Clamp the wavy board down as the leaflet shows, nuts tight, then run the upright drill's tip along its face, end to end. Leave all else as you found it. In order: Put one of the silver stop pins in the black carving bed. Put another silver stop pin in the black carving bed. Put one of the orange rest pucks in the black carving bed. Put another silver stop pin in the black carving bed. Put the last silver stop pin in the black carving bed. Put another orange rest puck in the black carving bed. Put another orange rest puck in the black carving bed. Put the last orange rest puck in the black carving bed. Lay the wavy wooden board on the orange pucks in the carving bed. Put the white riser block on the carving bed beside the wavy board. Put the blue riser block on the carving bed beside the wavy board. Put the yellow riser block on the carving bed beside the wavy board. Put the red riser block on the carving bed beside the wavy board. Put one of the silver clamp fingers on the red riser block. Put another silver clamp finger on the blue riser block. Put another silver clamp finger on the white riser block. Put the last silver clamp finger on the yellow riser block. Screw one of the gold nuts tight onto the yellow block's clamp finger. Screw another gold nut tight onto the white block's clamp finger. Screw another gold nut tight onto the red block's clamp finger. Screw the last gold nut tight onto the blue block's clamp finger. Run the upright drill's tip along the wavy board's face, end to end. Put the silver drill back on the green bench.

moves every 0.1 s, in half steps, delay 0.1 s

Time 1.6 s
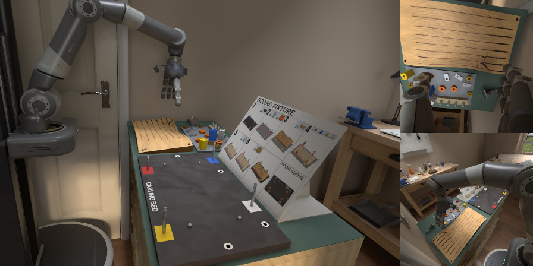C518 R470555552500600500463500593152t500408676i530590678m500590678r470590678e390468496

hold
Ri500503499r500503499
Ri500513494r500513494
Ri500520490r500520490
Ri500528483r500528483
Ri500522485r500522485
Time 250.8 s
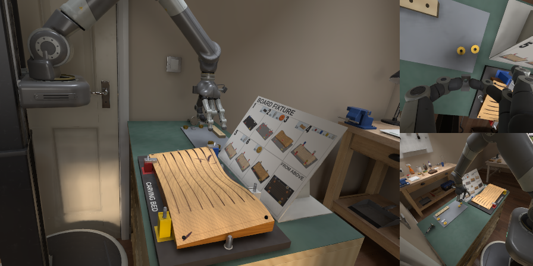C518 R511568499503600494547493412012t500480658i530604672m500516660r470600674e437434487

R532500381498508500500
R532500381498508500500e521510443
R532500381500506498500e520512441
R532500379500506498500e521516445
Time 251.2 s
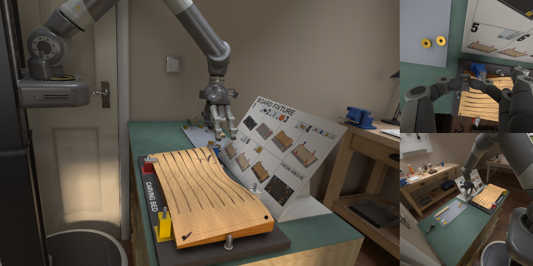C518 R519568473502600494542493409012t500480658i530603673m500516660r470600674e441435475

R533500383500506500500
R533498383500506500500
R532500381500508500500
R532500379500508498500
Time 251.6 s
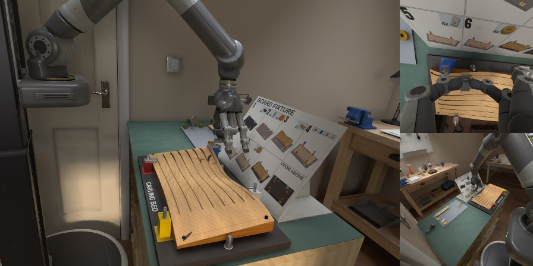C518 R526568446502600494538493408012t500480658i530603673m500516660r470600674e446440463

R532500381500506498500
R532500381498506498500
R532500381498506498500
R533500383500506498500
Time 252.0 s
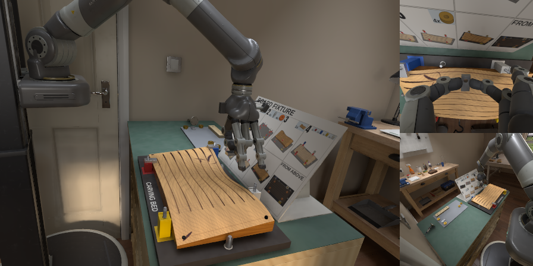C518 R533568420502600493533493406012t500480658i530603673m500516660r470600674e451448451

R531502385500506500500
R524514409500506500500
R517526443500504498500
R507520476
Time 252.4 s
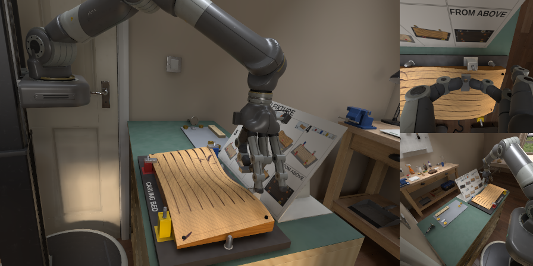C518 R540569396501600494529494404012t500480658i530603673m500516660r470600674e456462439

R501506494
R500498500
hold
hold
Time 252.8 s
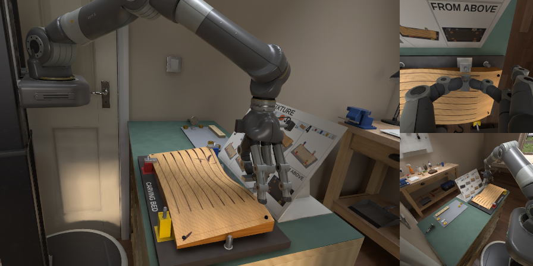C518 R541571392502600493528493404012t500480658i530603673m500516660r470600674e457465437

hold
hold
R513502501503500504500
R521506504504500507500
R517512505
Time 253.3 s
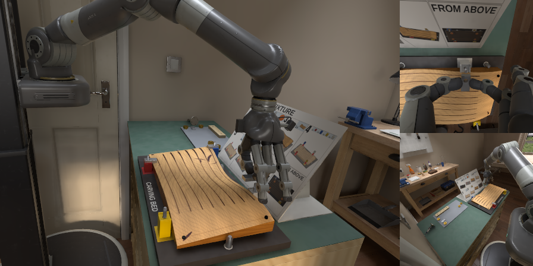C518 R542571393501600494528494404012t500480658i530603673m500516660r470600674e458467436

R509512504503500504500
R500510500
R497510496
R498510498
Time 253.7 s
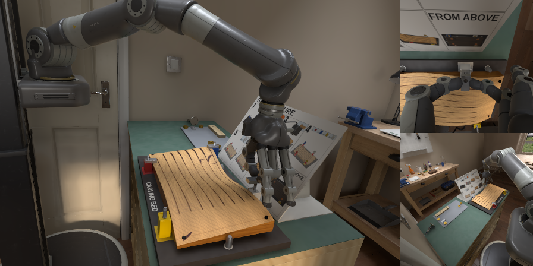C518 R544574393498600496528497404012t500480658i530603673m500516660r470600674e461474435

R498508502
R500510502
R500514500
R500514500
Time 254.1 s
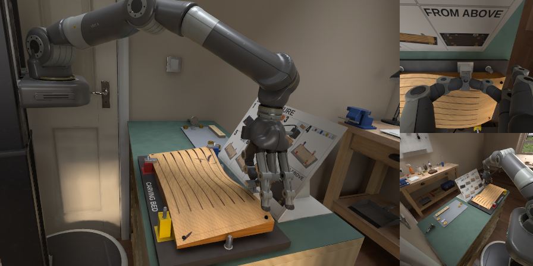C518 R544576393498600496528497404012t500480658i530603673m500516660r470600674e461475435

R500514502
R500512502
R500512500
R500508500
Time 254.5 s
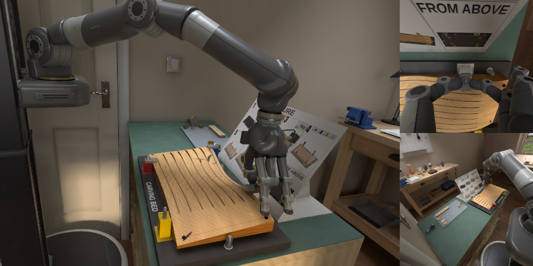C518 R544579393498600496528497404012t500480658i530603673m500516660r470600674e461476435

hold
hold
hold
hold
Rt500502499m500498499
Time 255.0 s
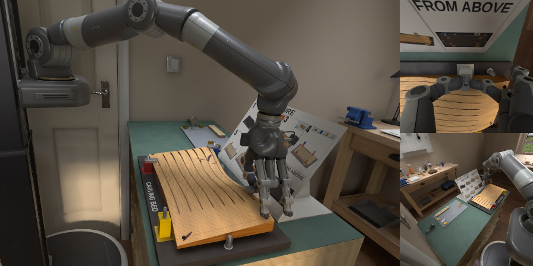C518 R544580393498600496528497404012t500480658i530603673m500516660r470600674e461477435

Rt500501500m500499500
Rt500498500m500502500
Rt500497500m500503500
Rt500495500m500505500
Rt500497500
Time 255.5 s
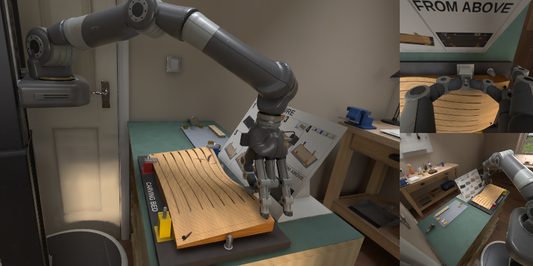C518 R544580393498600496528497404015t500479658i530603673m500517661r470600674e461477435

hold
hold
hold
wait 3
R500484500t500493500i500509494m500508500r500510494
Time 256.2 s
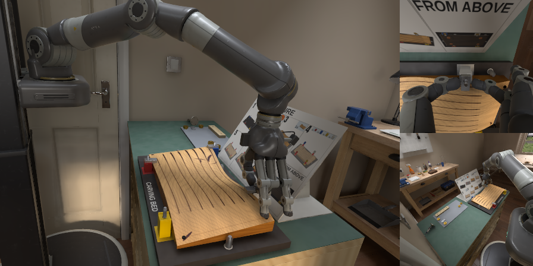C518 R544580393498600496528497404021t500476658i530603673m500521661r470600674e461477435

R500456500t500488502i500513491m500512500r500517490
R495438515i500514491r500519488
R489434545t500493501i500513490r500514490
R481450575i500509493m500503499r500508493e477422537
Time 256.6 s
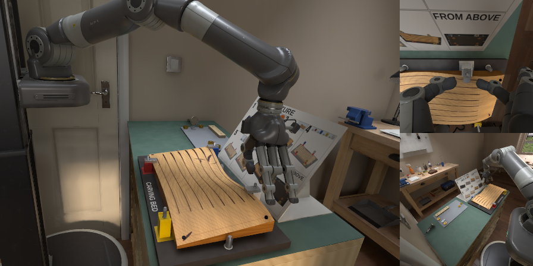C518 R543571395498600496528497404041t500467659i530617663m500531661r470618663e460471436

R474476601t500499499
R471494614i500504496r500504496
R470500619t500500499r500503497
R470498619502498500500
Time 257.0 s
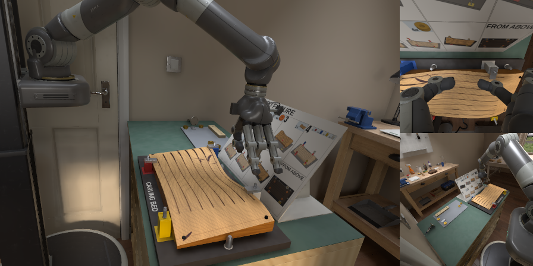C518 R538566418498600496528496404045t500465658i530623658m500533660r470620661e455455447

R469498617
R469498615r500503497
R469500617
R471500616502500502500r500503497
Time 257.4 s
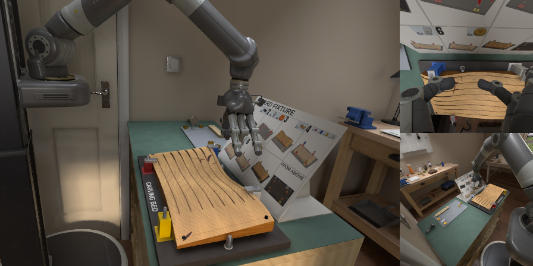C518 R531566444499600496529497404045t500465658i530624657m500533660r470618662e450445460

R471500616r500503497
R469500617r500503497e479480545
R470500619
R469500617502500500500r500505496
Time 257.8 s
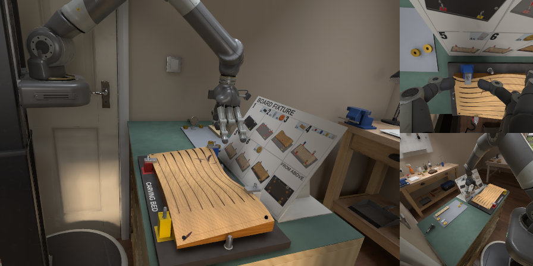C518 R524566470499600497529498404045t500465658i530624657m500533660r470616665e445439472

R471498616r500506495
R469500617
R469500617r500505496
R469500617502498500500r500505496
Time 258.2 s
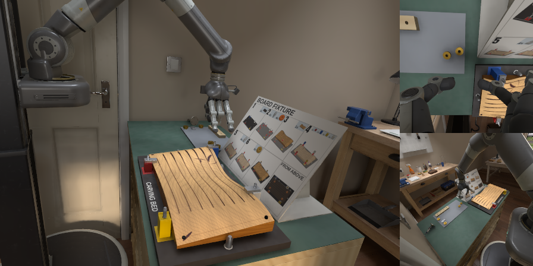C518 R517566496499600498529498404045t500465658i530624657m500533660r470619662e441436483

R471500616r500505496
R471500616r500503497
R469500617
R469500617502500500500e489508543
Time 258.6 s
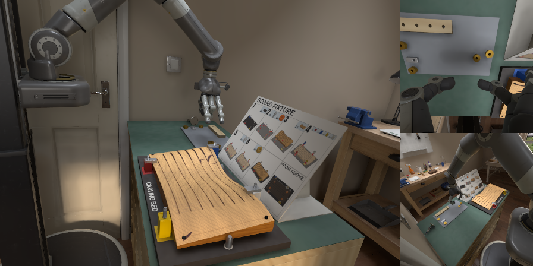C518 R511566518500600498529499404045t500465658i530624657m500533660r470623659e437437495

R469498617
R471500614
R469502617502498500500
R471514608
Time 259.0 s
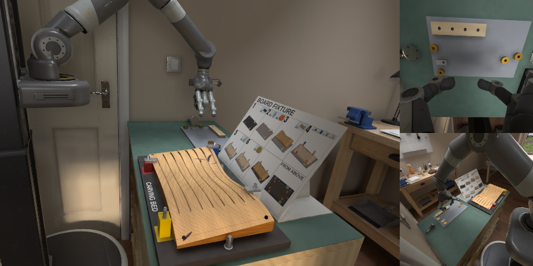C518 R504566547500600499529499404045t500465658i530624657m500533660r470624657e434439506

R476532593502500500500
R483554567
R490572539
R495576517
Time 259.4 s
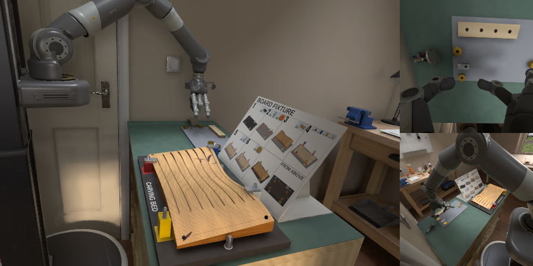C518 R499573564500600499529499404045t500465658i530624657m500533660r470624657e434447517

R501570504
R502548500
R500522498
hold
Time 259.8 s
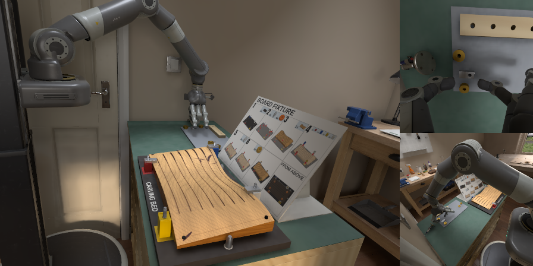C518 R499587567499600499529500404045t500465658i530624657m500533660r470624657e437455521

hold
hold
hold
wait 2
R500518500
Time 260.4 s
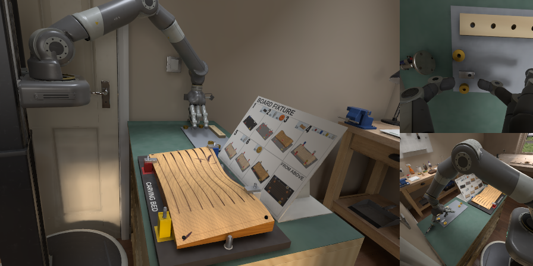C518 R498588567500600500529500404045t500465658i530624657m500533660r470624657e437455521

R500536500
R500538500
R500528500t500506500m500496500
R500514498m500495500
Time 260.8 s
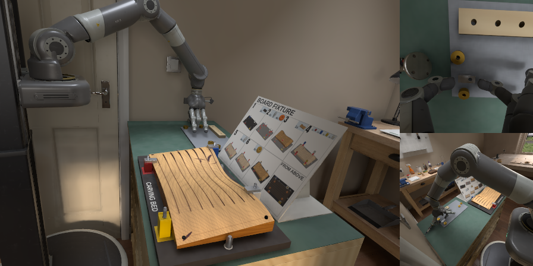C518 R498594567500600500529500404045t500465658i530624657m500533660r470624657e439459523

Rt500506500
Rt500504500m500495500
R500500500t500503500m500495500
Rt500503500m500495500
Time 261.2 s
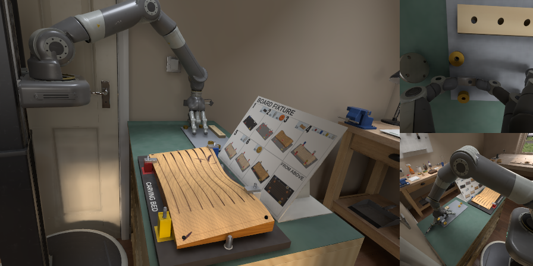C518 R498595566500600500529500404034t500471658i530624657m500528660r470624657e439460523

Rt500499499m500498499
Rt500501498i500495505m500496498r500494505
Ri500493506r500493506
R500494500t500503499i500493506m500496499r500492506
R500486500i500492506r500492506e502490489
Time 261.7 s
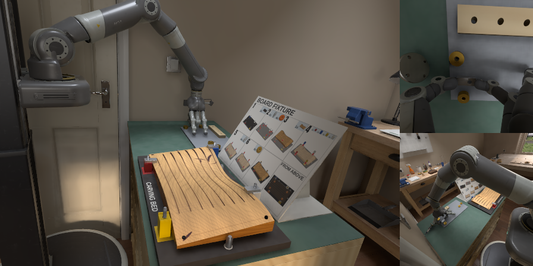C518 R498595566500600500529500404032t500470658i530621660m500526659r470620661e439460523

R500470500i500492506r500492506e498482488
R500452500i500492506m500495499r500492505
R500422498t500503499i500492505r500492505
R500402490r500492505
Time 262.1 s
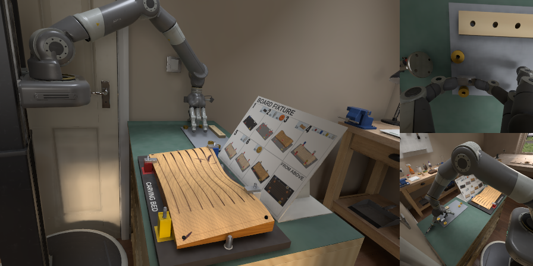C518 R499591566500600500529500404032t500471658i530613666m500526660r470612667e438456521

R497406458500508500500i500496502m500495498r500492504
R496430421500518502500i500495503r500494503
R497462396500524502500
R496488382498526502500i500495502
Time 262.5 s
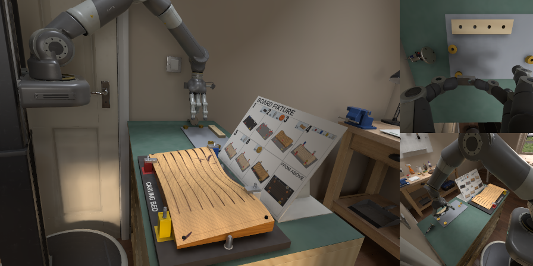C518 R498570558501600501523500403032t500471658i530605671m500526660r470601673e432442513

R493500379498526502500
R495500378498526500500
R495500376498528500500
R495500376500528500500e497474446
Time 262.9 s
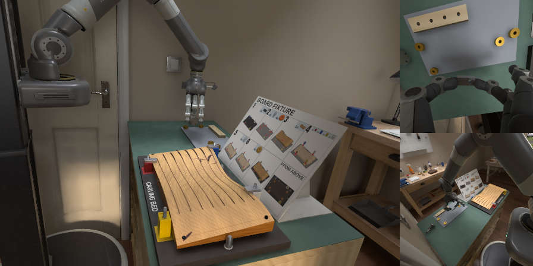C518 R497569535500600501506501400032t500471658i530600673m500526660r470600673e429433502

R493500379500526500500
R493498379498526500500
R494500381498526502500
R494500381498526502500
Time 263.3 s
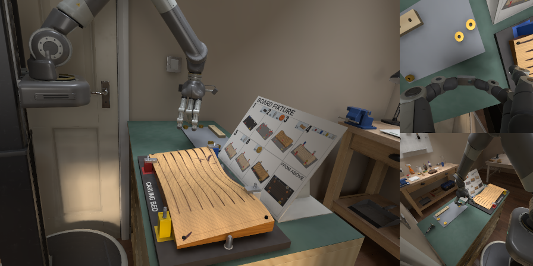C518 R496569508501600501485501401032t500471658i530600673m500526660r470600673e428428491

R495500376498526500500
R493500379500526500500
R494500381500526500500
R496500380498526500500
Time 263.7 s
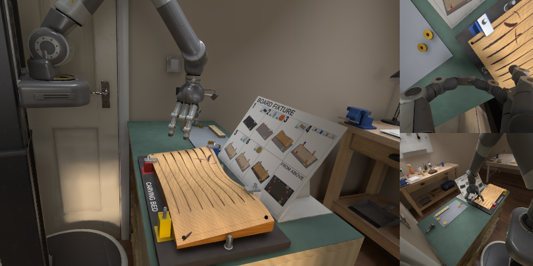C518 R495569481500600500465500406032t500471658i530600673m500526660r470600673e429426481

R495500378498526500500e508500451
R493500379498526500500
R493498379498526500500
R493500379500526500500
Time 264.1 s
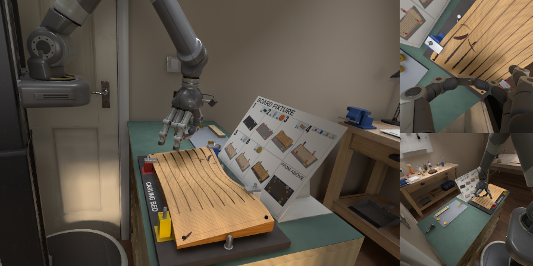C518 R493569451500600500445500416032t500471658i530600673m500526660r470600673e431426471

R494500381500526500500
R495500378498528500500
R495500378498528500500
R494500381500526500500
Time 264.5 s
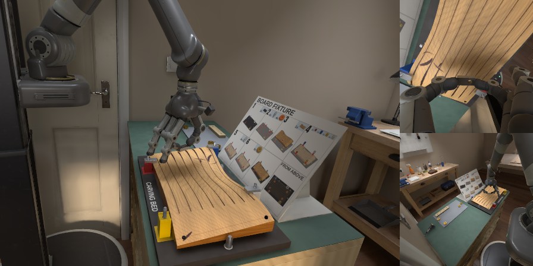C518 R492569427500600500431500427032t500471658i530600673m500526660r470600673e434429460

R493500379500526498500
R493500379498526498500e514526440
R494500381498526500500e514530438
R494500381500526500500e516534441
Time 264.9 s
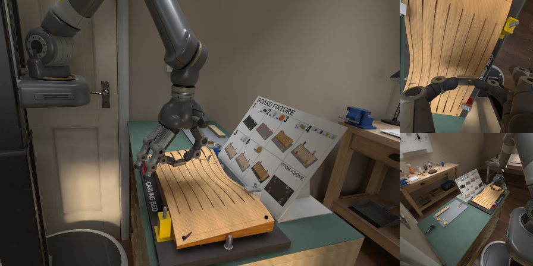C518 R491569397500600500416500445032t500471658i530600673m500526660r470600673e438434448

R494500381500526498500
R495502389498524498500
R495514417498518498500
R497524447500510498500
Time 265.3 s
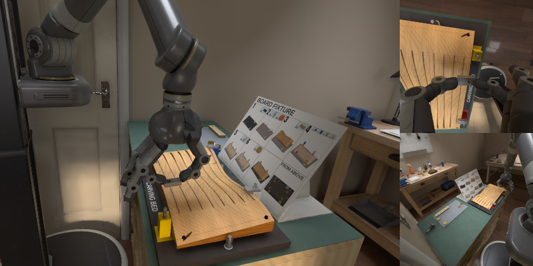C518 R490569371500600500407500463032t500471658i530600673m500526660r470600673e442442436

R499518476500504500500
R499506494498502500500
hold
hold
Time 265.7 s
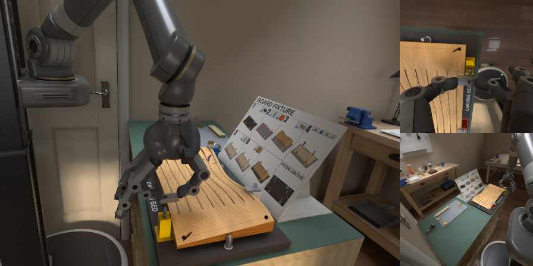C518 R489573364499600500405500467032t500471658i530600673m500526660r470600673e444447431

hold
hold
hold
R502502489
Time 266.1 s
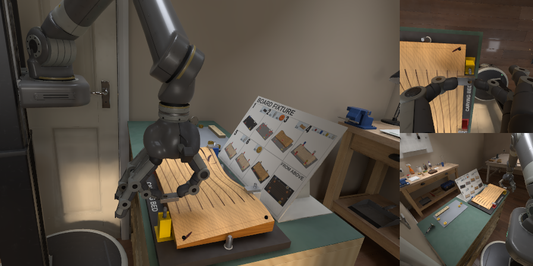C518 R489573364500600500405500467032t500471658i530600673m500526660r470600673e444447431

R504506481
R503510483
R500510492
R500510500
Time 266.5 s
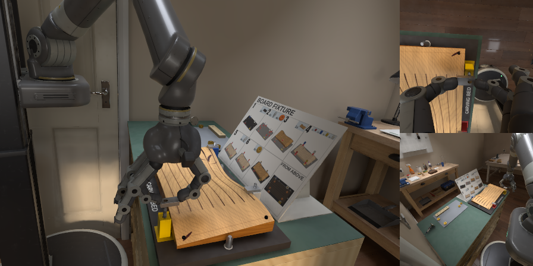C518 R490574362500600500405500467032t500471658i530600673m500526660r470600673e444449429

R499510504
R498510502
R498508500
R500510500m500494497
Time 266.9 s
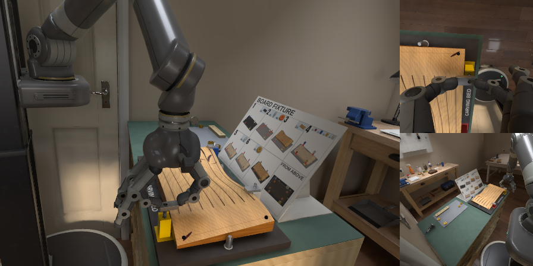C518 R490576362500600500405500467032t500471658i530600673m500526660r470600673e445450429

R500512500
R500514500
R500514500
R500514500
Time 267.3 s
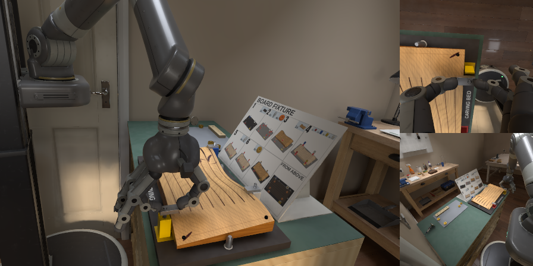C518 R490579361500600500405500467032t500471658i530600673m500526660r470600673e446452428

R500512500
hold
R500502500
hold
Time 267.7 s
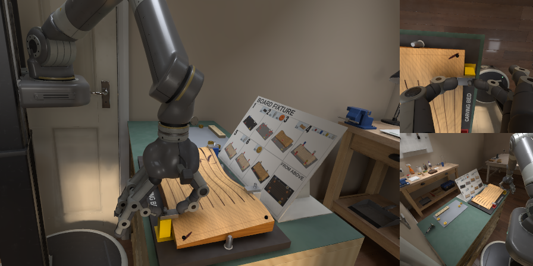C518 R490582361500600500405500467032t500471658i530600673m500526660r470600673e446453428

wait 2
Rt500502500m500497499
R498498500t500501500m500499500
Rt500498500m500502500
R500498500t500497500m500503500
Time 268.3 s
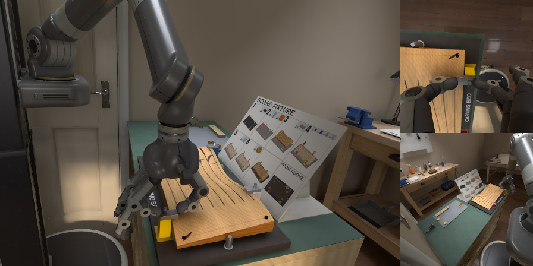C518 R490582361500600500405500467032t500471658i530600673m500526660r470600673e446453428

Rt500495500i500502499m500505500r500502499
Rt500497500i500512493r500512493
Ri500515491r500518489
Ri500515491r500518488
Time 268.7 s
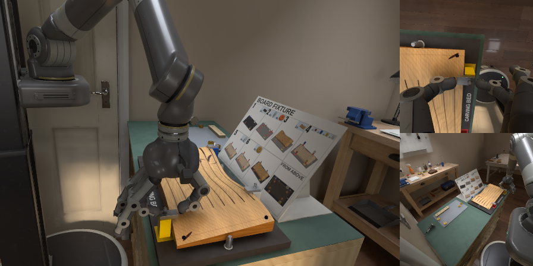C518 R490581361500600500405500467038t500468658i530601673m500529660r470601673e446453428

Ri500511492r500512491
Ri500509493r500507494
Ri500507494r500504496
Rr500503498
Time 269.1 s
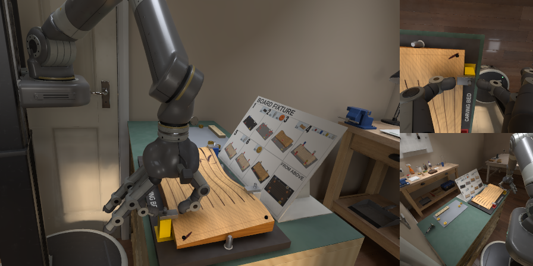C518 R490581361500600500405500467041t500466658i530620661m500531660r470622659e446453428

hold
hold
R500488500
R500464500
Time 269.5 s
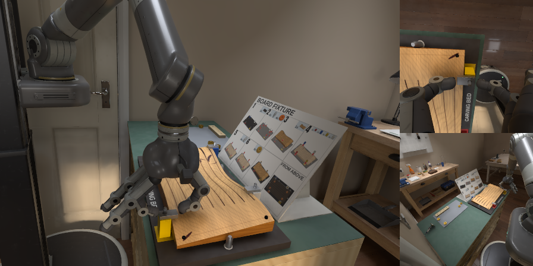C518 R490581361500600500405500467041t500466658i530624657m500531660r470625657e446453428

R500448500
R498446502
R501460504
R501482504
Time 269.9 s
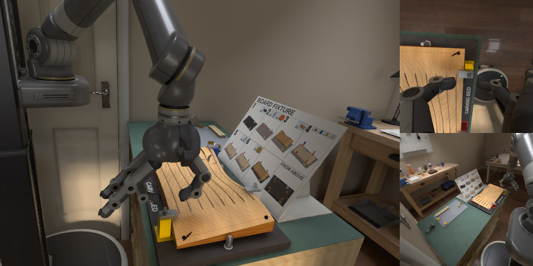C518 R489572361500600499405500467041t500466658i530624657m500531660r470625657e444448430

hold
R500500498502500500500
hold
hold
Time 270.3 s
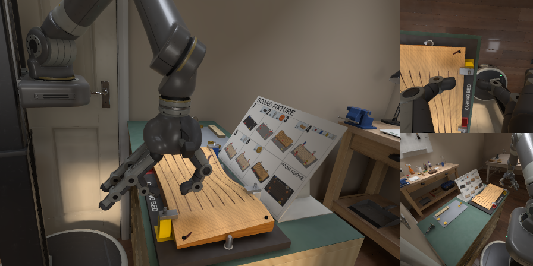C518 R490569362500600500406500467041t500466658i530624657m500531660r470625657e443447431

R500500502t500498502i500499501m500503502r500499501
Rt500487511i500491507m500515512r500491507
Rt500467519i500479515m500537519r500479515
Rt500450516i500472518m500545516r500476516
